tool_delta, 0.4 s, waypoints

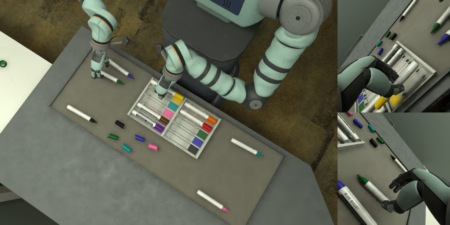R -240 1017 356, 1 100 -1, -47 0 -88, 30, tips 13 18 104, 18 60 105, 3 61 105. L -16 1008 282, 10 99 12, 54 -15 83, 11, tips 14 -26 105, 17 -49 106, 4 -49 106. Base. Camera 1893, 0 98 19, 100 0 0

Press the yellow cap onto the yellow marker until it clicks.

R511501497500499500499t501500500i500499500m500499500 L489500500500501500489t502487496i500508497m499504498 B501489500
